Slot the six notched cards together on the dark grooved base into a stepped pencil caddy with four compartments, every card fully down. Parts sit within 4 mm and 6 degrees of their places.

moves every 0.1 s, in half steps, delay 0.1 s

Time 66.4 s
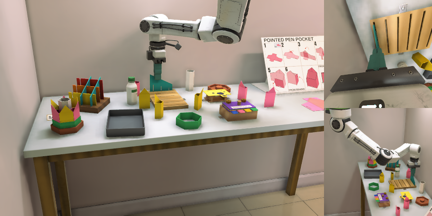C523 R495597564500600500524500403001e555533502

R502446500
R502422500
R500400500
R496392498500504500500e508464519
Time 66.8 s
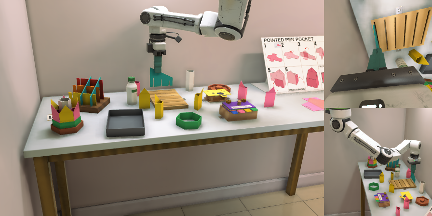C523 R495587564500600500524500403001e557529504

R485394491500512500500e495470518
R471406482498522500500
R458432477498530500500
R454458473500536500500
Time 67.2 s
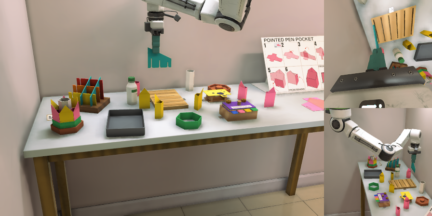C523 R492565562500600500516500401001e557523508

R450480472500540498500
R450492472500540500500
R450498474500540500500
R450500474500538500500
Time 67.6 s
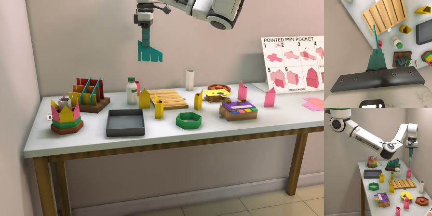C523 R482560556500600500489500401001e550523509

R448500474500538500500
R448500476500540500500e454514496
R448500476500540500500
R446500476500540500500
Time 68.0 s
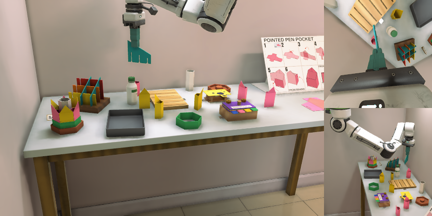C523 R471559551500600500461500408001e542525509

R448498480500540500500
R448500480500538500500
R448500480500538500500
R446500480500540500500
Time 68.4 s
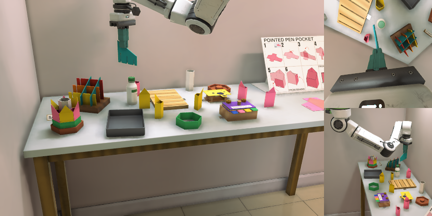C523 R460560547500600500437500423001e532526508

R446498480500540500500
R446498480500538502500
R448498480500538502500e451506488
R448500480500540500500
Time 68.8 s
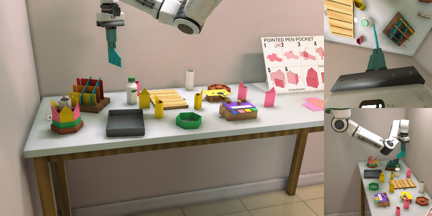C523 R449559543500600500418500443001e523526507

R446500480500540500500
R446498482502540500500e462478501
R446498482502538500500e464476501
R448498482500538500500
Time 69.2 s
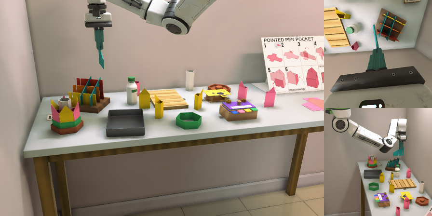C523 R438560539500600500405500469001e513525505

R446500480500540502500
R448500480500540500500
R448502480500538500500
R448508482500538500500
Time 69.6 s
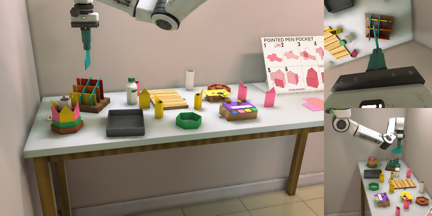C523 R427560535500600500400500497001e504522503

R457526485500532502500
R469542488500522500500
R485544493500512500500
R496532496
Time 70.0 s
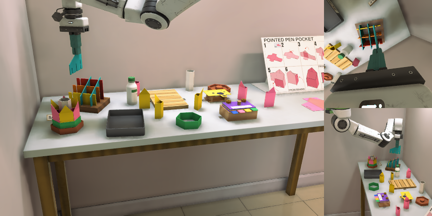C523 R418565532500600499402500520001e495521499

R500518500
hold
R500500500
hold
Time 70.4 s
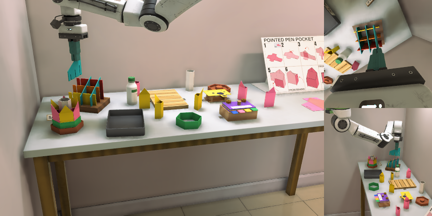C523 R417569531500600500402500522001e495523498

hold
R500508500
R500518500
R502530500
R502536500
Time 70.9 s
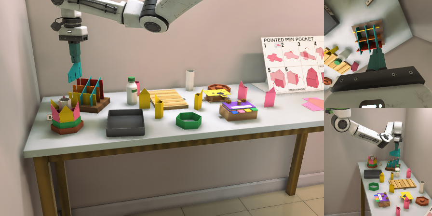C523 R417572531500600500402500522001e495524498

R500542498
R500542498
R500538498e497518486
R500532500
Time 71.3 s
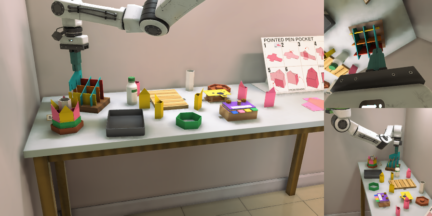C523 R417580531500600500402500522001e495526496

R500530500
R502526500
R502528500
R500528500
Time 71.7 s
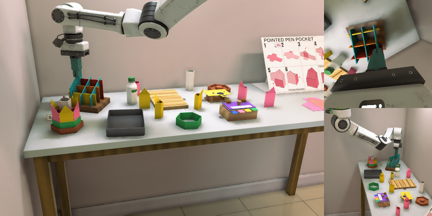C523 R417586531500600499402500522001e494528494

R500526500
R500524500
R500518500
R500514500
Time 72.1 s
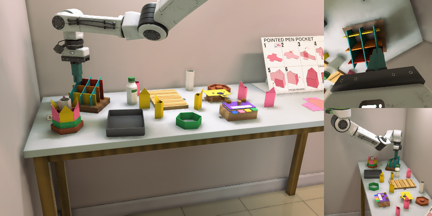C523 R417591531500600499402500522001e494529493

R500512500
R500510500
R500508500
hold
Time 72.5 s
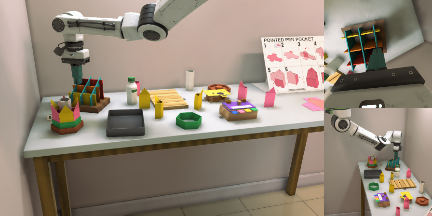C523 R417593531500600500402500522001e493529493

hold
R502506500
R502504500500500500516
R502502500
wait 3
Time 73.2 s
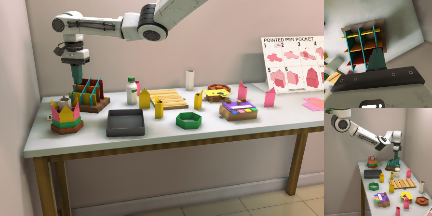C523 R417593531500600500402500522004e493530493

hold
R500496500
R500486500
R500472500
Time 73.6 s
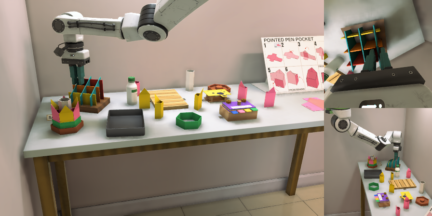C523 R417593531501600500402501522017e494530493

R500446502
R500426500500500500533
R500414500
R500418500e501478514
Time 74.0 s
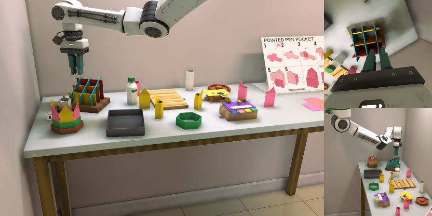C523 R417581531500600500402500522017e495527495

R500436500
R500460498
R500482500
R500492500
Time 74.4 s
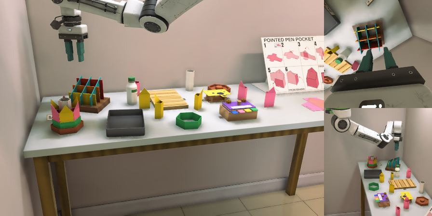C523 R417569531500600500402500522038e495524498

hold
hold
hold
hold
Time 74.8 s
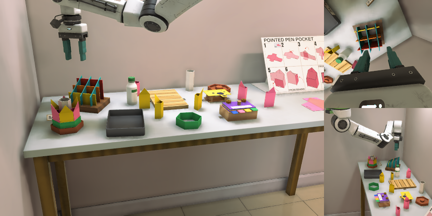C523 R417569531500600500402500522050e495523498

hold
hold
hold
hold
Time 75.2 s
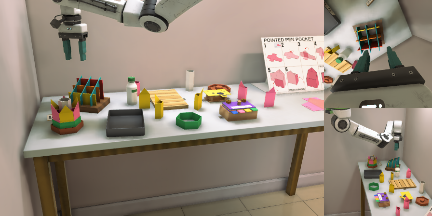C523 R417569531500600500402500522050e495523498

hold
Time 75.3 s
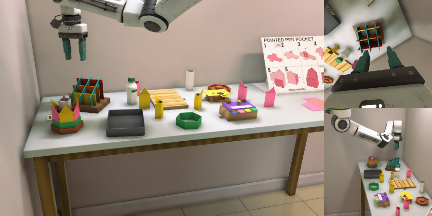C523 R417569531500600500402500522050e495523498

R500498500
done
